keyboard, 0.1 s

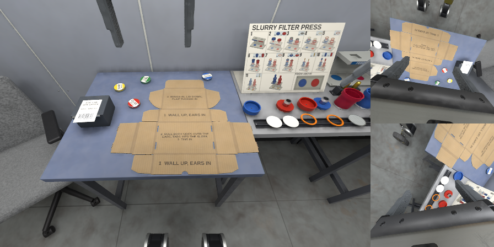R 395 226 241, -21 97 13, -67 -24 70, 110. L -56 122 284, 0 100 0, -100 0 0, 110. Base. Head 0 52. Camera 518, 0 79 62, 100 0 0

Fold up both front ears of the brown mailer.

R> a9 f24 s1 k1 q1
